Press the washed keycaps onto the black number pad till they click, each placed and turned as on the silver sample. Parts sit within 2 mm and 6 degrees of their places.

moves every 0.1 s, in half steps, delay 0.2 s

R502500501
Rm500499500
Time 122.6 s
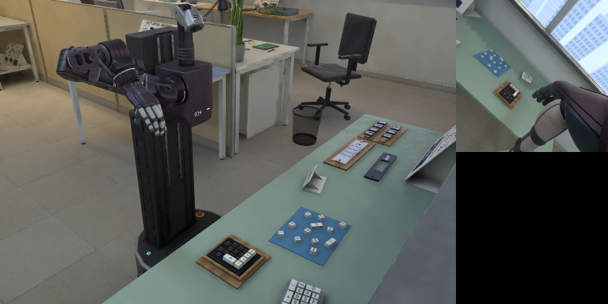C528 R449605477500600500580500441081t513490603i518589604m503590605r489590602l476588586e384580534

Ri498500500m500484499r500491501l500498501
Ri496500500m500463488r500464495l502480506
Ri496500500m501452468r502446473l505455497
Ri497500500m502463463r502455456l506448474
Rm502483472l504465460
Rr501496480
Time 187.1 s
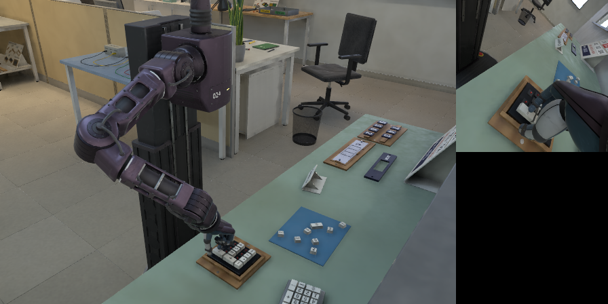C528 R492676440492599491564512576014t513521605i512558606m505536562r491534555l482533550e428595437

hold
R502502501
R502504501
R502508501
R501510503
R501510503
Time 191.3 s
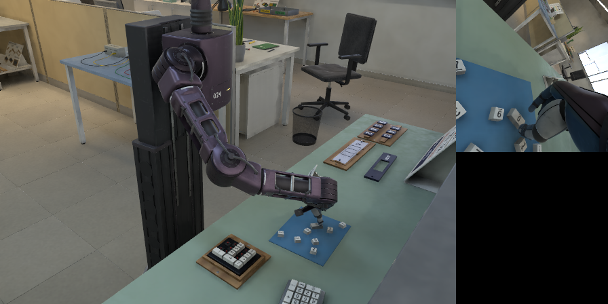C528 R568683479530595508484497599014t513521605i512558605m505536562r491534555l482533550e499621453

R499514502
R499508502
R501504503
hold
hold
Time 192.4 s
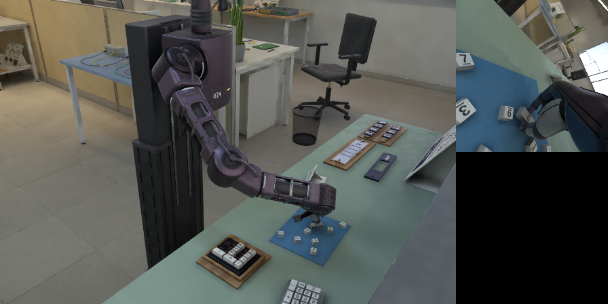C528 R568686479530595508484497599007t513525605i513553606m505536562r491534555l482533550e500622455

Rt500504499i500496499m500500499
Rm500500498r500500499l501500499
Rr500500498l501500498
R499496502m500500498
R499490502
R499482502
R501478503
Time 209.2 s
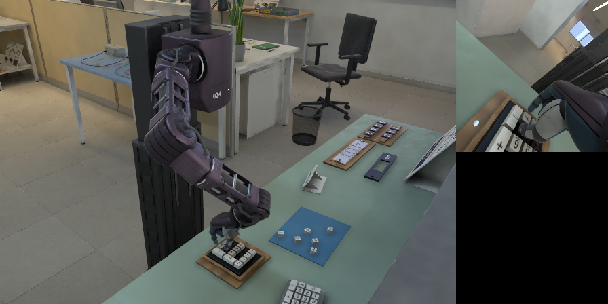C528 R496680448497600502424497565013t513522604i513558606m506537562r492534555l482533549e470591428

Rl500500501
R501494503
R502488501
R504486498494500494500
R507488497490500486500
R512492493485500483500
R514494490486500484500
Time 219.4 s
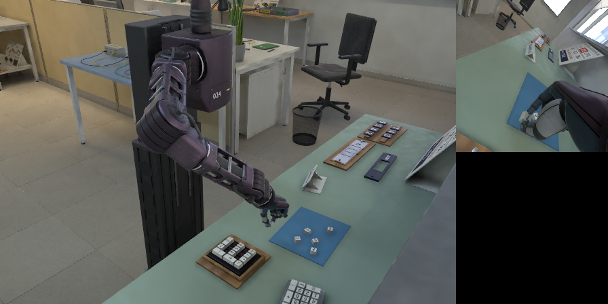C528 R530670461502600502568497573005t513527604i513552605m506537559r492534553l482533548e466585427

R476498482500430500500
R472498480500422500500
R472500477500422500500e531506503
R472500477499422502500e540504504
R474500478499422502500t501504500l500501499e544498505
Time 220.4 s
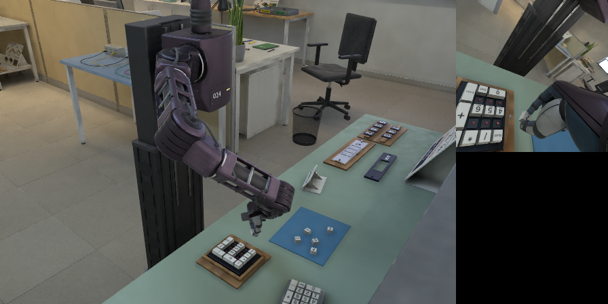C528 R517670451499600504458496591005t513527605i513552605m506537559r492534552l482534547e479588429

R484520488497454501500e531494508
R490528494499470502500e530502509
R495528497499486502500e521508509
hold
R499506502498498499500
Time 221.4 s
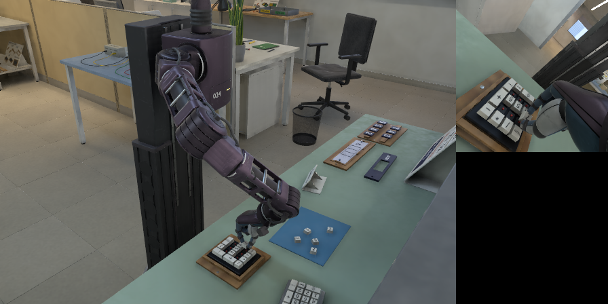C528 R513676447498600502424497565005t513527605i513552605m506537559r492534552l482534547e486589431

R502508501t500502499i500498500
Rt500501500i500499500
Rt500499500i500501500
Rt500496500i500503499
Rt500495500i500505500
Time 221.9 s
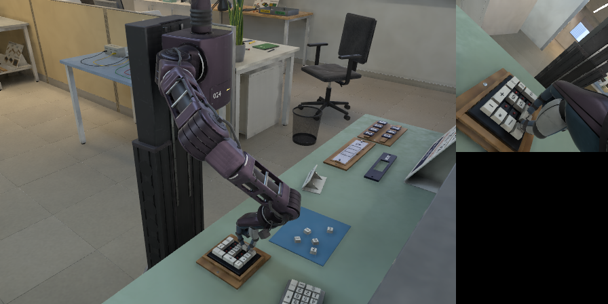C528 R513678446497600502423497563005t513527605i513553605m506537559r492534552l482534547e487590432

Ri500504500
Rt500496500i500501500
hold
Rt500497500
hold
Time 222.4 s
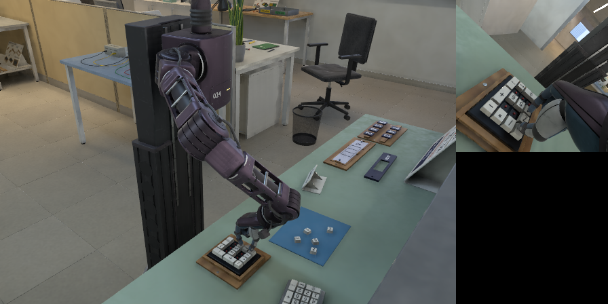C528 R513678446497600502423497564012t513522604i513556605m506537559r492534552l482534547e487590432

R501500503498498499500
R503494499494498494500
R508488495489500488500t500498501
R511488490486502484500m500500501r500500501l500500501
R514492490487500482500t499500500i500501500m500500502r500500502
R512496493491500487500t500501499
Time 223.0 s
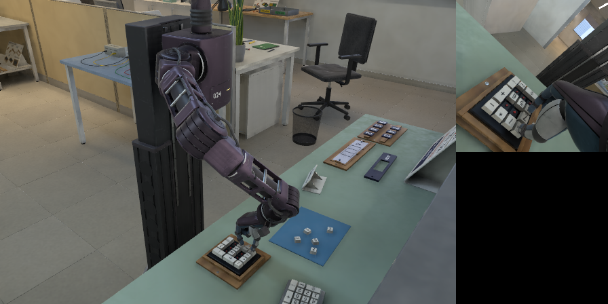C528 R514677445503600497423504563014t513520605i513556605m506537559r492534552l482534547e485587431

Rl500500501
Rt500501500m499500501r500500501
hold
Rm500500501r500499501l501499501
R497500501m500500501
R497504501
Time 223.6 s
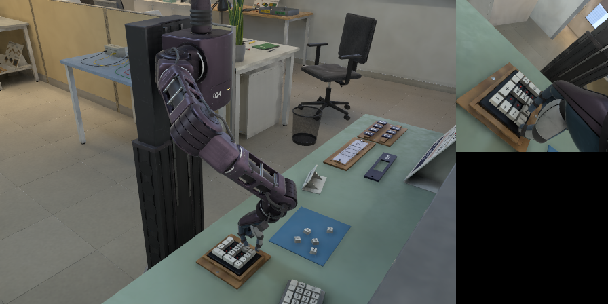C528 R516676444510599492423512563013t513521605i513557605m505537562r492534555l482533549e484586430

R497508501
R499508502
R501510503
R501512503
R502514501i499501501
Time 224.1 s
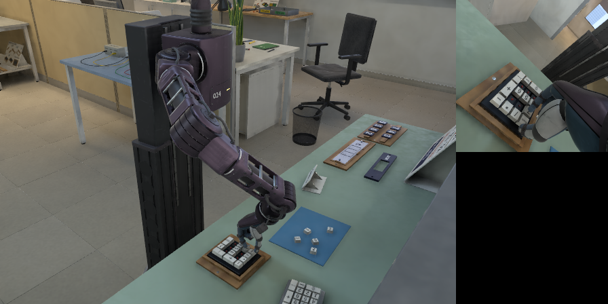C528 R516678444509599492423512563013t513521605i513557605m505537562r492534555l482533550e484587430

hold
hold
R504500500498500499500i499503502
R504488500i499504502e499486497
R508472503502506501500e498480496
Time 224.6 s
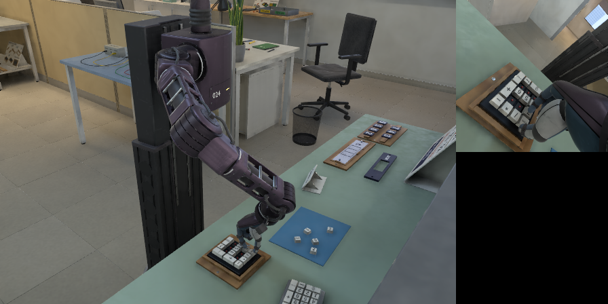C528 R516678444509599492423512563013t513521605i513556605m505537562r492534555l482533550e484588430

R515458507506516506500e499480497
R526460512507534507500i500499499e503490499
R536474514507550507500e508500503
R547486516510564506500e507510504
R555492518510572506500e508516505
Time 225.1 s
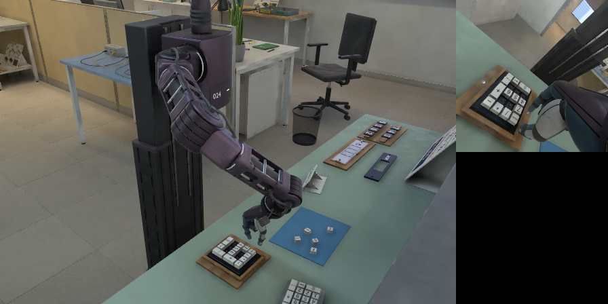C528 R520671445504600495437506578014t513521605i513558606m505537562r492534555l482533550e485585430

R556496520509574504500e505516503
R557498522511578502500
R555498521507578500500
R555498521503578499500
R554500523499578497500
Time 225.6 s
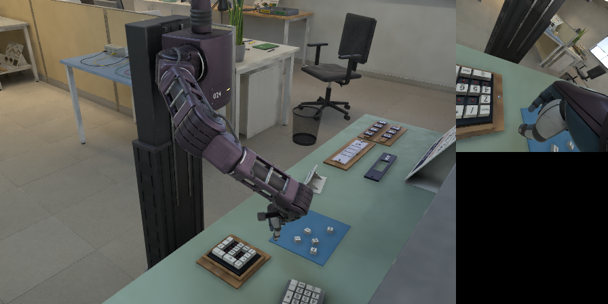C528 R534670450499600503497497600014t513521605i513558605m505537562r492534555l482533550e485588431

R554500523499578497500
R554498523499578497500
R554498523499578497500
R554500523498578499500
R554500523498576499500
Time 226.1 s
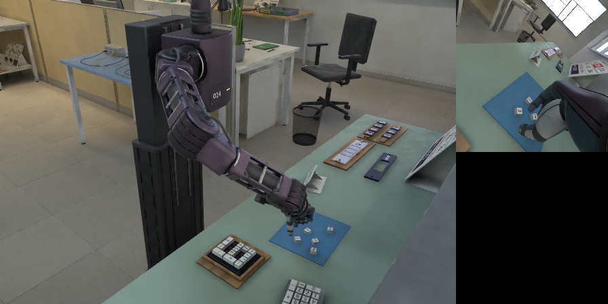C528 R548670455501600502560497580014t513521605i513558605m505537562r492534555l482533550e483588430

R540500519499556497500
R526500515499536497500
R517502511501526498500
R515504510500524500500
R516504508500522500500e540478519
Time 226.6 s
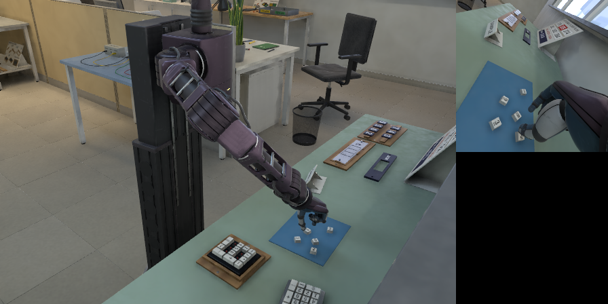C528 R558671458503600502590496543014t513521605i513558605m505537562r492534555l482533550e495578433

R519506507498524499500e531492515
R522522507498530499500e522516514
R522538510501534498500e527530517
R516544508500526500500e525540516
R507538507498514499500e517532514
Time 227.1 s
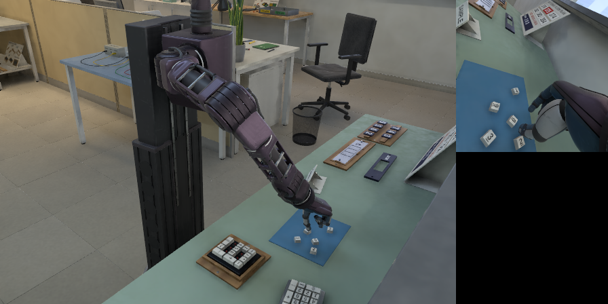C528 R563675460504600501597496523014t513521605i513558605m505537562r492534555l482533550e503578438

R502524504
hold
R501500503500500500500
hold
hold
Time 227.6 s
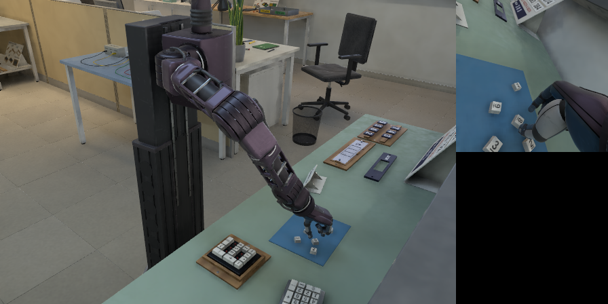C528 R564680460504600501599496517014t513521605i513558605m505537562r492534555l482533550e506582440

R499498502
hold
R499496502
hold
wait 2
R498510506
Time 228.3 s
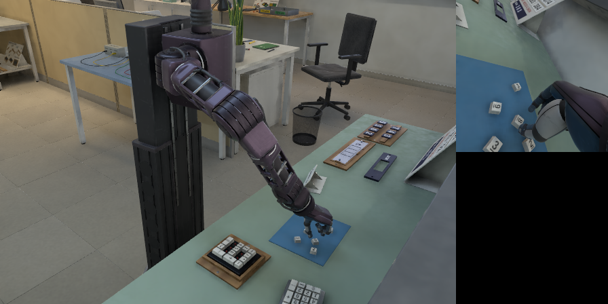C528 R564680460504600501599496517014t513521605i513558605m505537562r492534555l482533550e506582440

R498522506499500502500
R498526506
R498520503
R499514502
R499508502
hold
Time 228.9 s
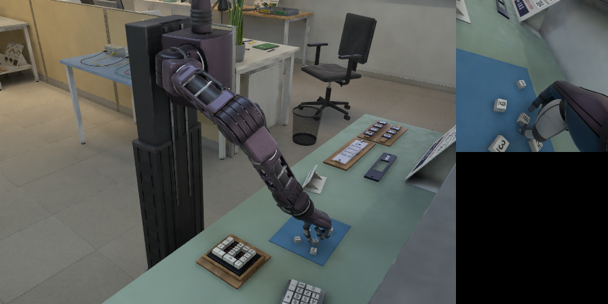C528 R563685461503600500599497517014t513521605i513558605m505537562r492534555l482533550e506586441

hold
Rt500506500i500495500
hold
Ri500495500
Rt500506500i501494500
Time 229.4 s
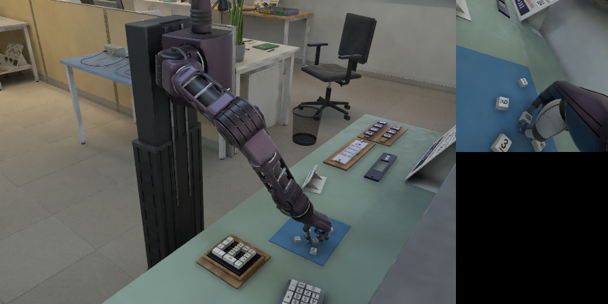C528 R564686461503600500599497517007t513526605i513554605m505537562r492534555l482533550e506587441

Rt500505500i501494500
Rt500502499i500497499
Rt500503498i500497498m500500499r500500499l500500499
R499496502m500500498r500500498
R499490502t500504499m500500497l500501498
R499482502
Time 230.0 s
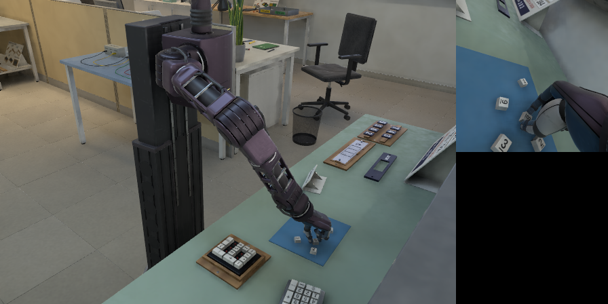C528 R564686461503600500599497517005t513527604i513552605m505537562r492534555l482533549e506587441

R501478503
R501478503
R501480503501500498500r500501499
R499488502
hold
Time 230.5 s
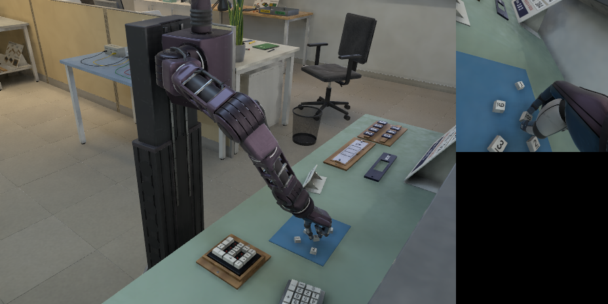C528 R564681461503600500599497517005t513527605i513552605m505537560r492534553l482534548e506582440

hold
R501498503
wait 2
R490478501497488501500
R479460496497476501500
R456448486500466500500
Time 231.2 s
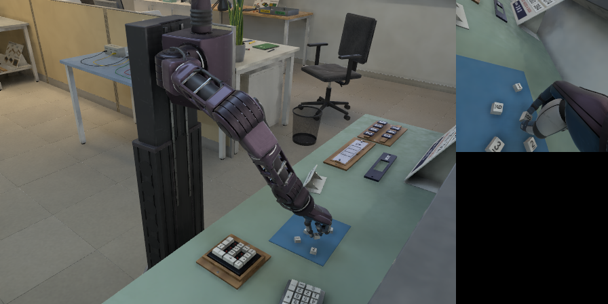C528 R563680461504600501598496517005t513527605i513552605m505537560r492534553l482534548e505581439

R433450478502460501500
R410464471502460501500
R391482466500460500500
R385494464500464500500
R382498462500466500500e339556480
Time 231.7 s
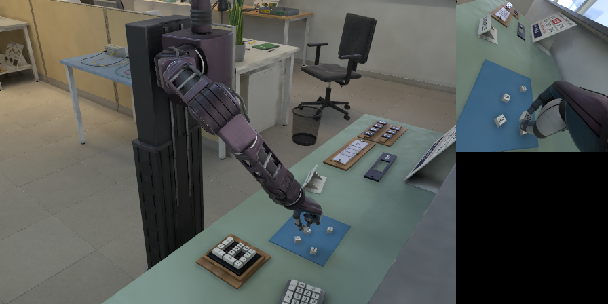C528 R548670456503600501589496546005t513527605i513552605m505537560r492534553l482534548e484576429

R380500461501466503500e342552494
R379504456498470503500
R400508467500472500500
R419518474502476501500
R449528484502484501500
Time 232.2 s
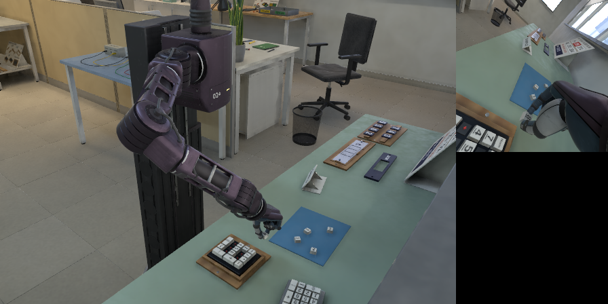C528 R517670445503600502570497571005t513527605i513552605m505537560r492534553l482534548e451584428

R474534493
R491524499499498502500
Rt501504499
R501500503
hold
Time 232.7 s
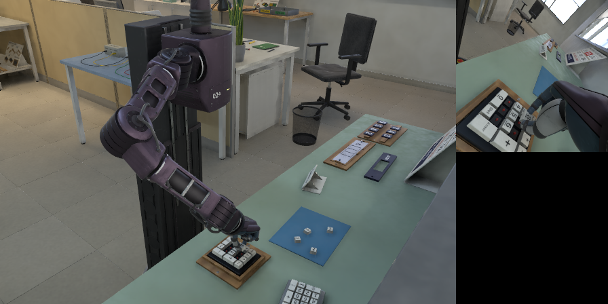C528 R510676443502600502565497576005t513527605i513552605m505537560r492534553l482534548e448587429

hold
hold
hold
R503500502
hold
hold
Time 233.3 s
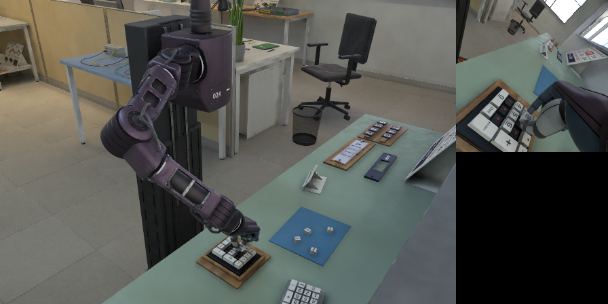C528 R510676443502600502565497576005t513527605i513552605m505537560r492534553l482534548e449587429

hold
R500504500500496500500
R500508500500492500500
R502510501
R502508501
R501508503
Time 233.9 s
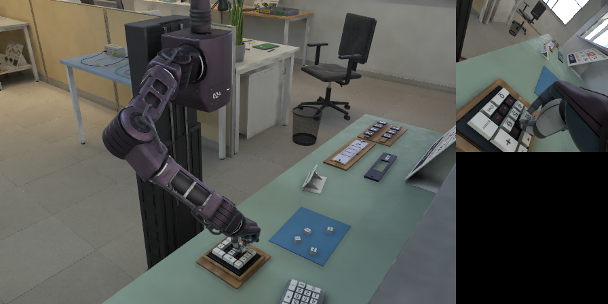C528 R510677443502600503562497578005t513527605i513552605m505537560r492534553l482534548e450588429

R499506502t500503499i500498500
Rt500501500i500499500
Rt500499500i500501500
Rt500496500i500503500
Rt500495500i500505500
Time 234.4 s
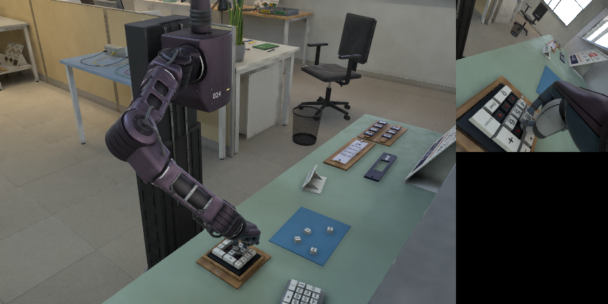C528 R510678443502600502562497578005t513527605i513553605m505537560r492534553l482534548e450589429

hold
hold
Ri499503500
hold
hold
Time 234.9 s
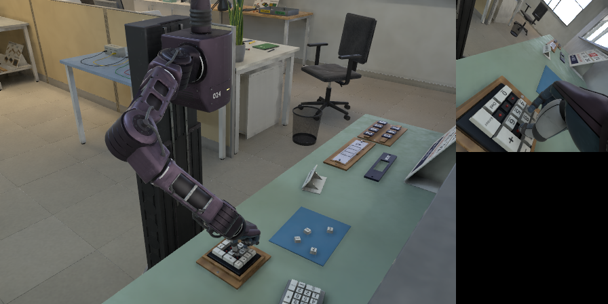C528 R510679443502600502562497578013t513522605i513558605m505537559r492534553l482534548e450589429

Ri501500500
R498494499492500505500i500499500
R496488495486500510500i500499500
R492486490482500513500t500499500i500498500m500500501r500500501l500500501
R490492486482500513500i500499500m500500502
R492496490487500509500r500500502
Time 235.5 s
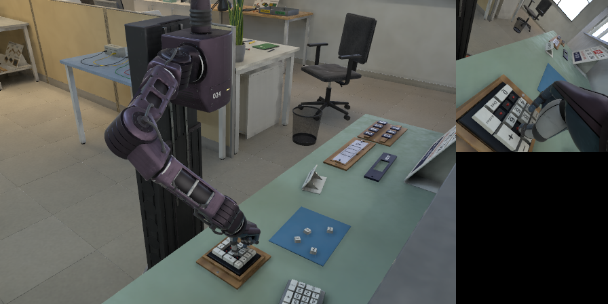C528 R509677441497600495562506578013t513522605i513558605m505537559r492534553l482534548e451586428

Rm500500502l500500501
hold
Rr500499501
hold
R499500502l500499501
R499504502
R499506502
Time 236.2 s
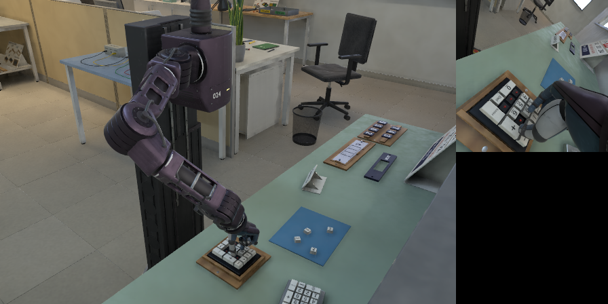C528 R508677439493599490562512578014t513521605i513557605m505536562r492534555l482533549e451585428

R501508503
R501510503
R501514503i500501500
R500514500
Ri499504501
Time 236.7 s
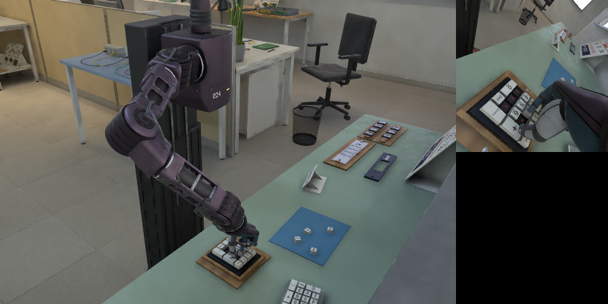C528 R508678440493599490562512578012t513521605i513554604m505536562r492533555l482533550e452586428

hold
Ri499506502
hold
Ri499507502
R497500498
R498490499499500502500i498508502
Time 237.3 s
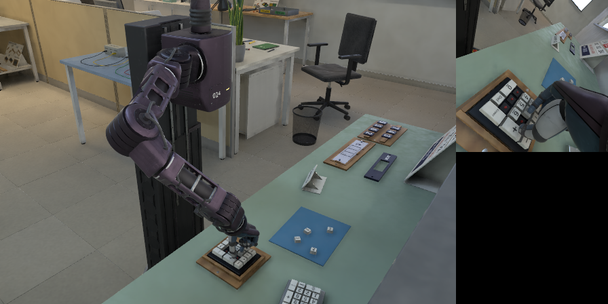C528 R508678440494599490562512578012t513521605i513555605m505536562r492533555l482533550e452586428

R505472503503500499500i499507502
R515458510507502497500i499502500
R534460524509504494500i501497499
R557470537509506494500i501496499
R582484553507508493500i501497499
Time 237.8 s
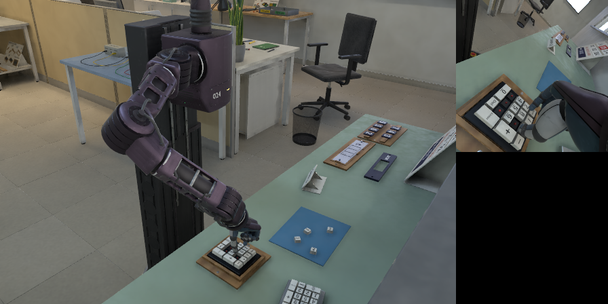C528 R510672441495600494563508577015t513521605i512561606m505537562r492533555l482533550e450584428

R597492560507510493500e570508495
R601498565508512491500e582508498
R604498567508512491500e590510503
R606500568506512494500e601506510
R603500566502512497500e608496517
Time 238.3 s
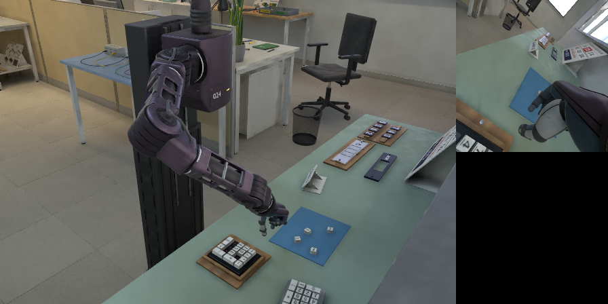C528 R534670456501600501570498572014t513521605i513558605m505537562r492533555l482533550e468586427

R601504565501512498500e614490526
R591512558498510499500
R570528547498508499500
R546540532498506499500
R522546517
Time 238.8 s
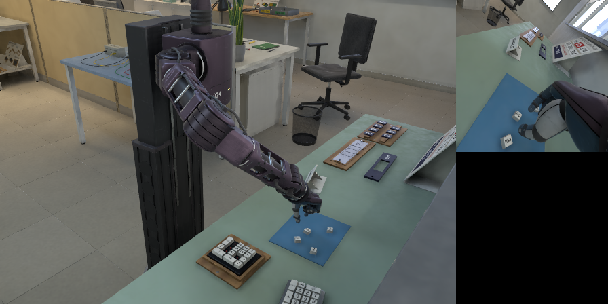C528 R559674471502600502576497565014t513521605i513558605m505537562r492533555l482533550e494585434

R510538506
R501524503
hold
hold
hold
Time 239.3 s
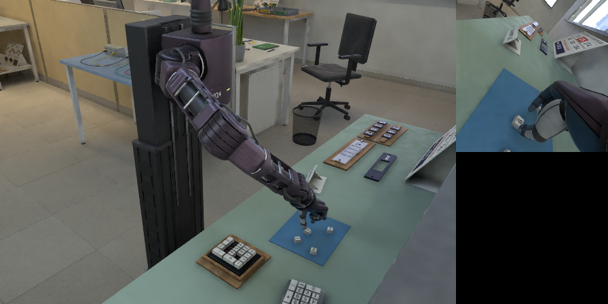C528 R561680472503600502577497564014t513521605i513558605m505537562r492533555l482533550e498592437

R499510502
R496522502
R498526503
R498522503
R499514502
R499508502
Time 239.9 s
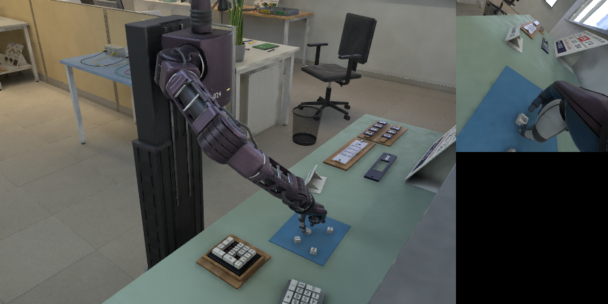C528 R560684472503600502577497564014t513521605i513558605m505537562r492533555l482533550e497597438

hold
hold
hold
Rt500506500i500496500
hold
Ri500496500
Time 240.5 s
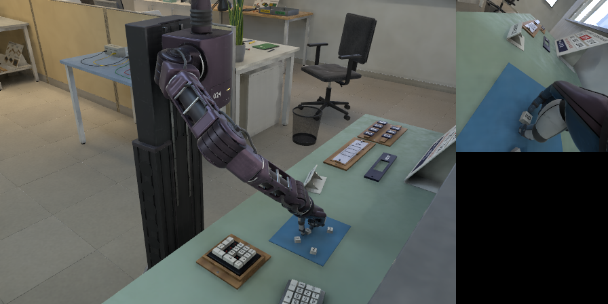C528 R560686472503600502577497564014t513521605i513558605m505537562r492533555l482533550e497598438

Rt500505500i500496500
Rt500505500i500496500
Rt500503500i500495500
Rt500503499i500497499r500500499l501500499
Rm500500498r500501498
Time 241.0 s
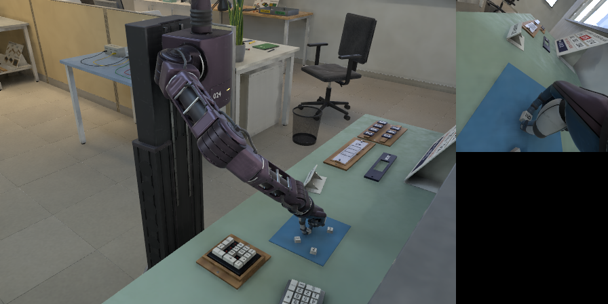C528 R560686472503600502577497564005t513527605i513552606m505537562r492533555l482533550e497598438

R501498503l500501498
R501492503m500500498
R501486503
R499480502
R499478502
R499478502
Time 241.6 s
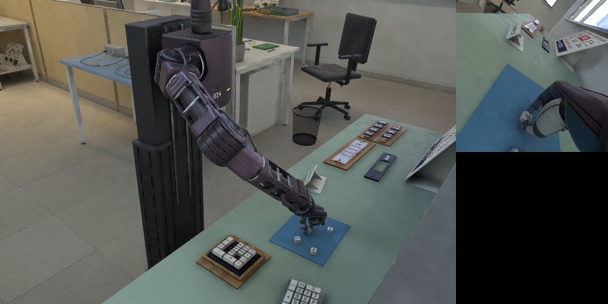C528 R560684472503600502577497564005t513527605i513553605m505537560r492534554l482534548e497596437

R499484502
hold
R501496503
hold
hold
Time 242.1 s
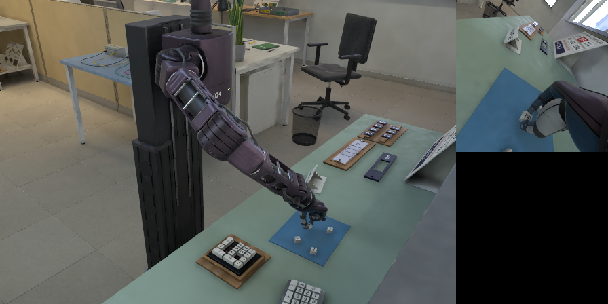C528 R560680472503600502577497564005t513527605i513553605m505537560r492534553l482534548e497593437

R496478502
R491458499500498500500e498460489
R475448487500496500500
R452454471500494500500
R425466454500494500500
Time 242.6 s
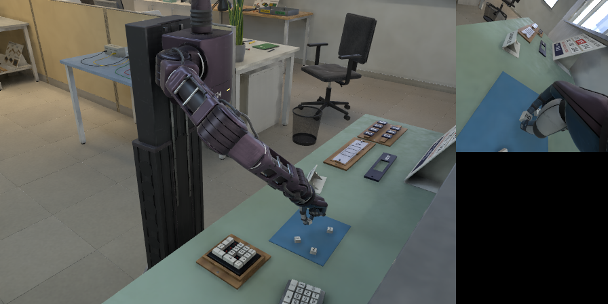C528 R557673470503600502576497565005t513527605i513553605m505537560r492534553l482534548e496587435

R407482445500492500500
R397494439502490501500e379512474
R395500438502488501500
R397500439500488500500
R395500438499488502500
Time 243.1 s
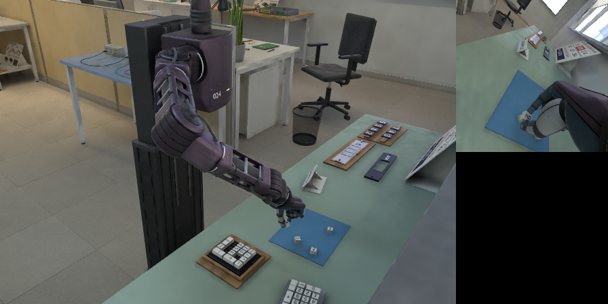C528 R536670457503600502571496570005t513527605i513553605m505537560r492534553l482534548e469586427

R401500439499490502500
R408504443499492502500
R421512452500492500500
R440520464502494501500
R463528476502496501500
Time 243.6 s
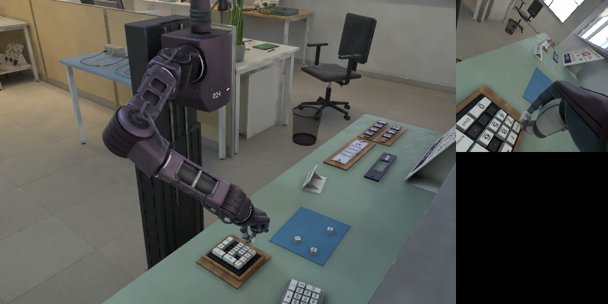C528 R512671442503600502565497576005t513527605i513553605m505537560r492534553l482534548e447587429

R483530489499498502500e507510500
R497520498e511502498
R502508501
hold
hold
